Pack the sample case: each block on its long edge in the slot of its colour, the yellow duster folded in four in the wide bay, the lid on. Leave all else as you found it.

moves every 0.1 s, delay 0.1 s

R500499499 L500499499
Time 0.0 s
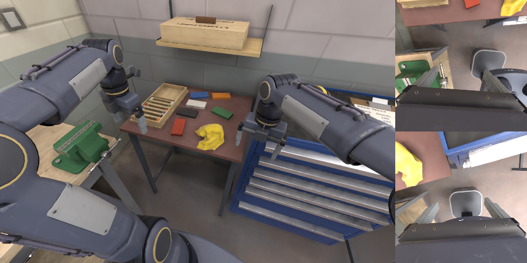C545 R552611339500600500589500454110e571543263 L447596350500600500589500454110e444538272

R501498499 L501497499
R501494499e500494500 L501493498e500494500
R501488498e500487500 L501488498e500487500
R500481498e500481500 L500482499e500481500
R500477499e500480500 L500477499e500479500
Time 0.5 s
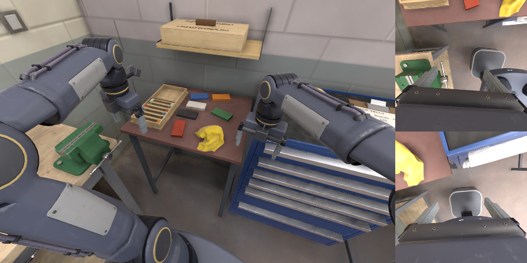C545 R553611339500600500589500454110e571544263 L447596350500600500589500454110e444539272

R500472499e500478500 L500472499e500478500
R500474499e500478500 L501473498e500478500
R500477498e500478500 L501476498e500478500
R501479498e500478500 L500478499e500478500
R501476499e500478500 L500477499e500478500
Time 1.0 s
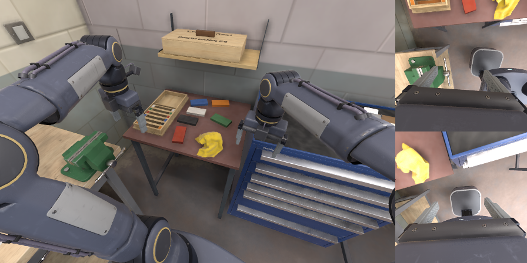C545 R552609339500600500589500454110e571543263 L447595350500600500589500454110e444538272

R501478499e500479500 L501478498e500479500
R500478499e500479500 L501478498e500479500
R500479498e500479500 L500478499e500479500
R500478498e500479500 L500478499e500479500
R501478498e500479500 L501478498e500479500
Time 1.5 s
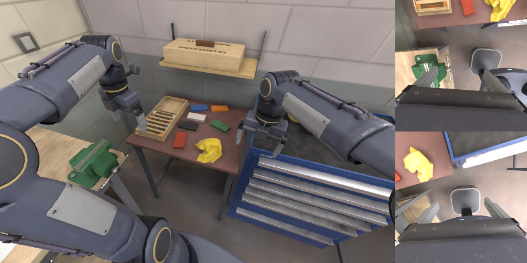C545 R552609339500600500589500454110e571544263 L447594351500600500589500454110e444540272

R501479499e500479500 L501479498e500479500
R500479499e500479500 L500479499e500479500
R500480499e500479500 L500479499e500479500
R501479498e500479500 L501478498e500479500
R501479498e500479500 L501478498e500479500
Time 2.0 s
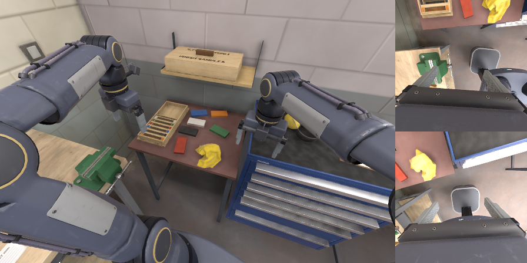C545 R552609339500600500589500454110e571544263 L447595351500600500589500454110e444540272

R500481498e501479500 L500481498e500479500
R500486499e501481501 L500486499e500480500
R501493499e500489501 L500493499e500488500
hold
hold
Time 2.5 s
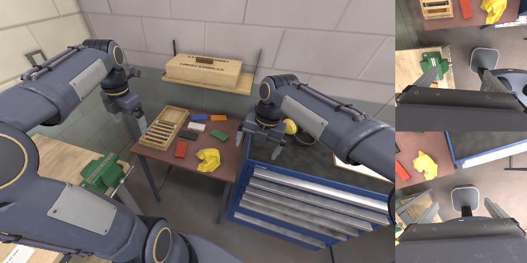C545 R553612339500600500589500454110e571543263 L447597351500600500589500454110e444538272

hold
R500498498 L501498498
hold
B503502501
B510509505
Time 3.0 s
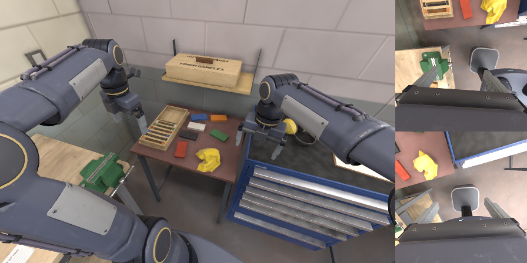C545 R552611339500600500589500454110e571543263 L447597351500600500589500454110e444538272

B520518510
B530526515
B538533519
B543538522
B547542524
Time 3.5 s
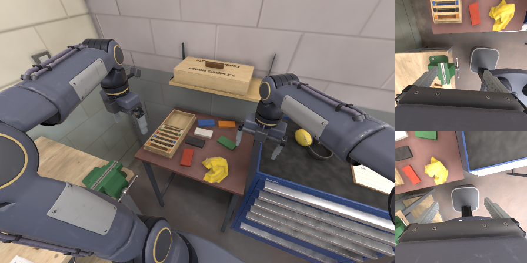C545 R552611339500600500589500454110e572543260 L447596351500600500589500454110e444538270

B548543525
B546541524
B543538522
B538533519
B530527515
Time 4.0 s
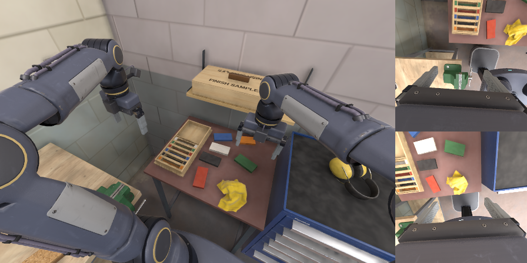C545 R552611338500600500589500454110e572543259 L447597350500600500589500454110e445538269

B521518511
B511510506
hold
hold
hold
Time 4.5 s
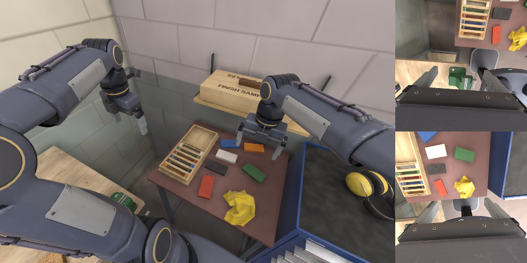C545 R553611338500600500589500454110e571543262 L447596350500600500589500454110e444538271

hold
hold
hold
hold
hold
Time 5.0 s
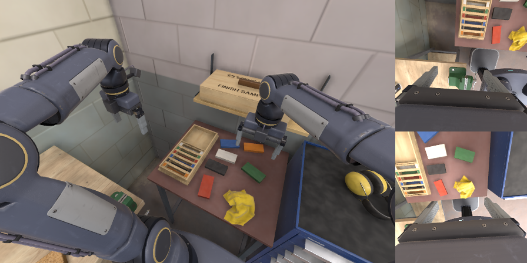C545 R553611339500600500589500454110e571543263 L447597351500600500589500454110e444538272

hold
R500500499500500500471
R498505500
R494511501500499500500
R488522504500498500500
R483532507500497500500
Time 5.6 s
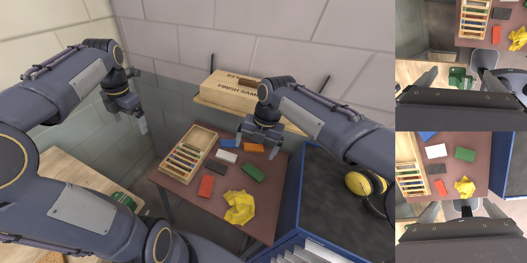C545 R552613339500600500589500454103e570543264 L447596351500600500589500454110e444538272

R480540509500496500500
R477544510501495500500
R476545510501495500500
R476545510501496500500
R476545510500496501500
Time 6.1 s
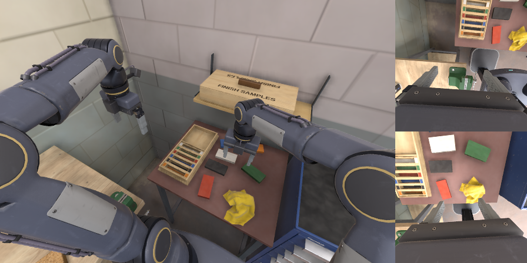C545 R540635345501600500592499461081e564550275 L447596351500600500589500454110e444538272

R476546510500496501500
R476546511501496500500
R476546511501495500500
R476545511501495500500
R477544510500496500500
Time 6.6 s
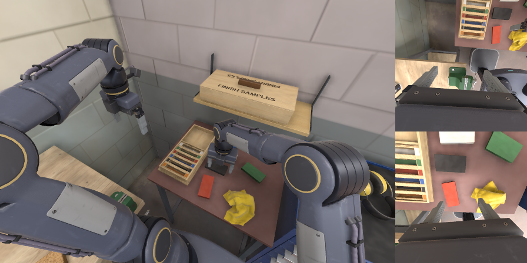C545 R527660351500600500595500469081e555562289 L447596350500600500589500454110e444538272

R479541508500497500500
R483538507501497501500
R490528504
R496518501501499500500
R500507500
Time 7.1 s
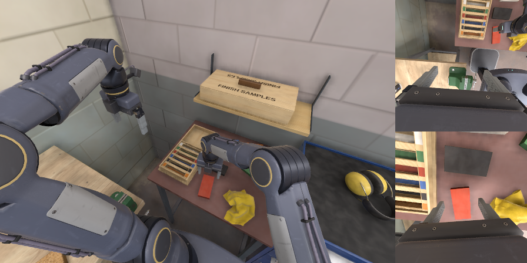C545 R517681355500600500597500474081e547577298 L447596350500600500589500454110e444538272

hold
R501499499
hold
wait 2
R500498498
hold
